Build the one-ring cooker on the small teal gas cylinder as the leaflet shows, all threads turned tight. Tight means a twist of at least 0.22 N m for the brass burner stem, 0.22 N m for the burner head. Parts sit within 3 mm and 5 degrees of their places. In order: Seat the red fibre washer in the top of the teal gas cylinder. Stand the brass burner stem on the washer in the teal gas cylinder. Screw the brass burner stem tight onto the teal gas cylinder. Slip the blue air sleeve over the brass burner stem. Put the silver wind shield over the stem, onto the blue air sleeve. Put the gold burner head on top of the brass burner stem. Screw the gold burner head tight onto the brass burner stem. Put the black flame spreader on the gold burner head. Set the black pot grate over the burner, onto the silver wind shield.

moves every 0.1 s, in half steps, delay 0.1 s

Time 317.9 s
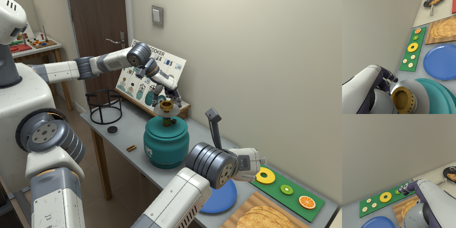C534 R544620378496571570600500506096t515488623i524604625m506606626r490540566l479539560e465611285 L499635469500600500400500506066t517509624i515399625m507456568r490459561l478460554e409617513

Lt499501500m500501504r500500502l501501503
Lr500500502
Lr500500502
Lr500500502l500500501
Lr500500502
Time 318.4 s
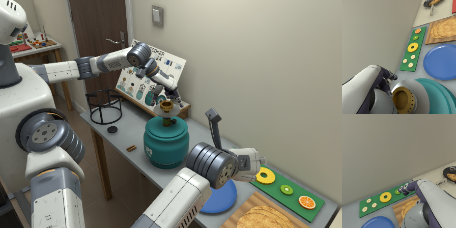C534 R544620378496571570600500506096t515488623i524604625m506606626r490540566l479539560e465611285 L499635469500600500400500506071t515512623i516396624m507457574r490459565l479462559e409617513

Ll500499501
Lr500501501
Lm500500501
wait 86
Ri499502499m500496500
Ri497502499m499479496
Ri494502499m499452481
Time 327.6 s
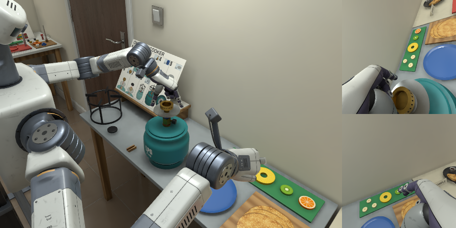C534 R544620378496571570600500506096t515488623i523603625m506603625r490540566l479539560e465611285 L499635469500600500400500506071t515512623i516396624m507457574r490460566l479461559e409617513

Ri493503498m500447459
Rm501464456
hold
hold
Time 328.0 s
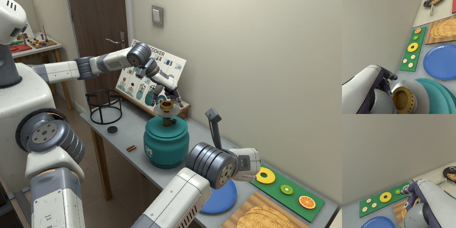C534 R544620378496571570600500506070t515488623i516602625m506545581r490540566l479539560e465611285 L499635469500600500400500506071t515512623i516396624m507457574r490460566l479461559e409617513

Rm500499496
Rm500500498
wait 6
R480496527t500508501i500496500 L494470504
R459492557500498500500t500517501i500489500 L485438515
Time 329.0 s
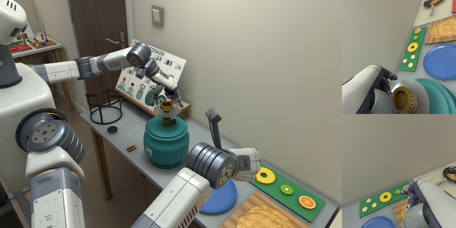C534 R544620378496571570600500506069t515488623i515602625m506543574r490540566l479539560e465611285 L499635469500600500400500506071t515512623i516396624m507457574r490460566l479461559e409617513

R437490590498490500500t500516501 L464414538
R428492605496482498500t500507500i500494498e551482521 L443418560
R421496617492474498500t500503500i500502499e570482530 L425432581498498500500
R417500621492472498500t500508500i500496500m500500498r500501498l500500498e581480539 L415448591494494500500
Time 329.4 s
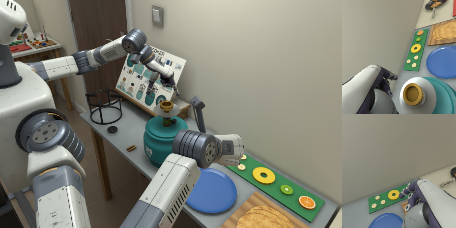C534 R534619391493572569599499511047t515504624i515590625m506543574r490540566l479539560e470608287 L493622475500600500400500506071t515512623i516396624m507457574r490460566l479461559e406611516

R417502621492472498500t500502500i500498500m501500500r499500500l500500499 L408466600488488501500
R417504619492472498500t500504500i500493500m500500499r500500499 L404476602484482501500
R417508617492470498500t500498500i500498500m500500501r500500501l500500501 L404488604480478501500
R415510619494470498500t500499500 L402492604478476501500
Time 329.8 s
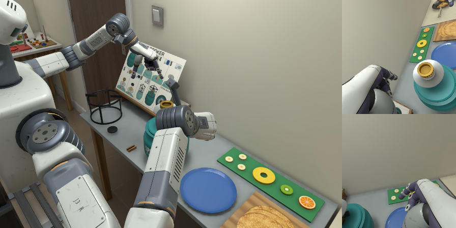C534 R518619413482576563596499529042t515508624i515587625m507543574r490540565l479539559e487603296 L476614492501600494400501499071t515512623i516396624m507457574r490460566l479461559e388610525

R417514619494470498500 L402500604478474499500e377516523
R415518619494470498500i500501500 L402504604478474497500e371514516
R415522619494470496500e586458635 L402508606476472495500
R415522617494472496500e577466642 L402512606476472495500
